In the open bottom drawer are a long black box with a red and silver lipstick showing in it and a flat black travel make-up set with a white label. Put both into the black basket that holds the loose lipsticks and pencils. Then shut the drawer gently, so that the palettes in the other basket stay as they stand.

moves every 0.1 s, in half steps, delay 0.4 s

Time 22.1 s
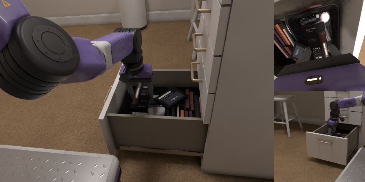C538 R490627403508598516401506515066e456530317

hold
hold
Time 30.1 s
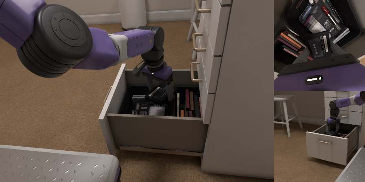C538 R508628407511598514420500559083e458530330

R445502492498468500500
R453510495498468500500
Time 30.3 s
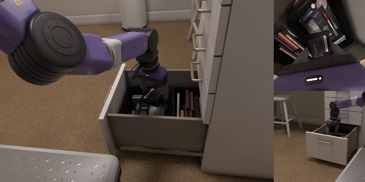C538 R503629406510598515415500552083e457531328

R461516496500474500500
R476524497500486500500
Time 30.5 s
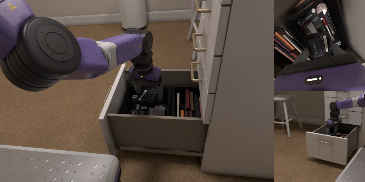C538 R497629406507598516409500541083e455532325

R488528497
R496518498500498502500
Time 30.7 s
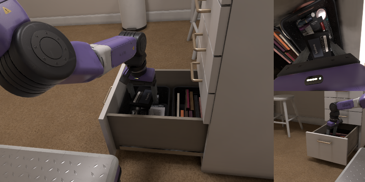C538 R490630405505598517404501526083e453532321

hold
hold
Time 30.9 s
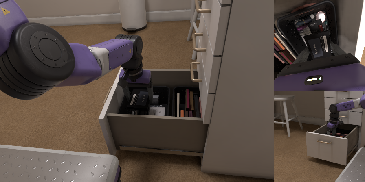C538 R488632404504598517402501521083e452533321

hold
R500514500
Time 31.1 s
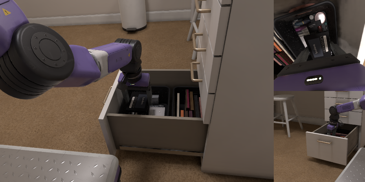C538 R487635404504599517402500520083e452533322

R500534500
R498548502
